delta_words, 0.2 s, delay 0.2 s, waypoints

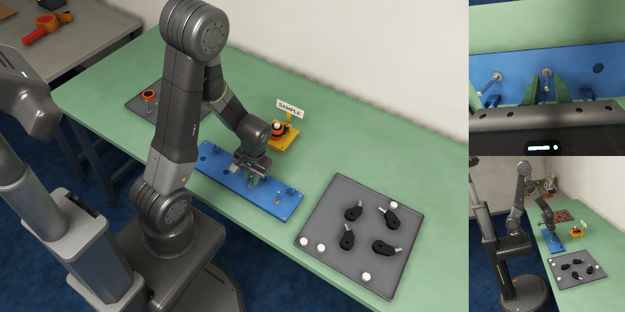R 62 926 656, 0 100 0, -81 0 58, 24. Base. Camera 982, 1 78 63, 100 -1 0

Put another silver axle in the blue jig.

R left 4 up 34 away 4 tipaway 0 B500499500
